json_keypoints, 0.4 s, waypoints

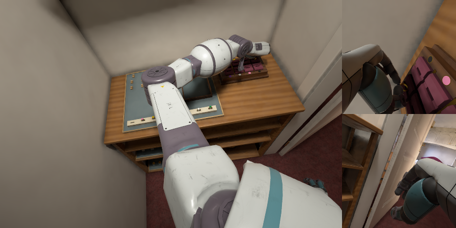R 428 -70 624, 56 13 -82, 83 -17 53, 30, tips 21 33 154, 30 83 155, 6 83 154. L 927 363 871, 56 21 -80, -52 84 -15, 0, tips 25 -43 133, 27 -69 135, 9 -54 84. Base. Camera 61 249 1604, 38 40 -83, 51 -84 -18
{"right": {"points": [361.5, -84.9, 722.2, 407.6, -65.5, 610.3, 448.8, -74.0, 636.8], "thumb": [21.0, 33.1, 153.7], "index": [29.7, 83.5, 155.0], "middle": [5.9, 82.9, 154.3]}, "left": {"points": [859.8, 337.9, 967.8, 921.6, 371.0, 869.9, 932.1, 354.3, 872.8], "thumb": [25.0, -43.0, 133.2], "index": [27.2, -69.2, 135.4], "middle": [9.0, -54.3, 84.2]}, "base": [0.0, 0.0, 0.000]}

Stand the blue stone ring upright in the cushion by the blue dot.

{"right": {"points": [361.5, -84.8, 722.1, 407.6, -65.4, 610.2, 448.8, -73.9, 636.7], "thumb": [20.9, 33.1, 153.8], "index": [29.7, 83.1, 154.6], "middle": [5.9, 83.0, 154.3]}, "left": {"points": [859.5, 337.7, 962.5, 921.3, 370.9, 864.6, 931.8, 354.1, 867.6], "thumb": [25.3, -45.2, 132.7], "index": [28.2, -66.5, 134.3], "middle": [9.0, -54.3, 84.4]}, "base": [0.1, 0.0, 0.000]}
